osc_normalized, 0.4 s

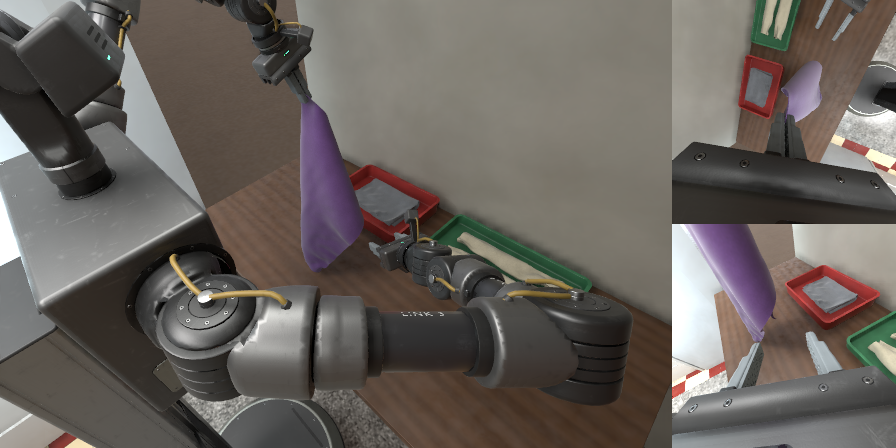R 515 -102 1106, 29 82 -50, 94 -33 0, 60. L 494 119 1431, 34 -8 -94, -94 -6 -34, 2. Base. Camera 54 -508 1755, 45 58 -68, 73 -67 -9

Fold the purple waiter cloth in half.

[-0.037, -0.001, -0.002, 0.030, -0.002, 0.036, -0.10, -0.035, 0.012, 0.003, -0.086, 0.070, 0.329, 1.00, 0.000, 0.000, 0.000]
